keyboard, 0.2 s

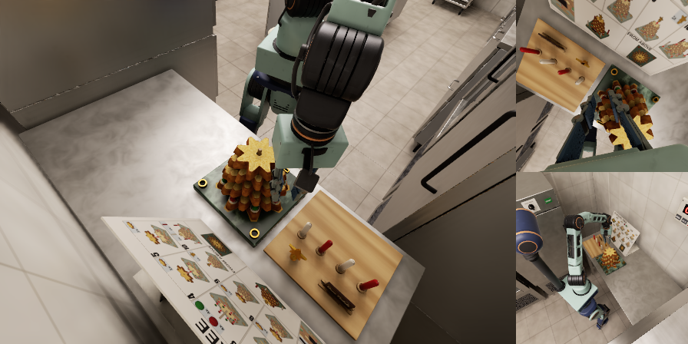R 105 420 241, 1 100 0, -100 1 -9, 30. Base. Camera 608, 9 82 56, 99 -11 0

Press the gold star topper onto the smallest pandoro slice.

> d8 f11 s15 q8
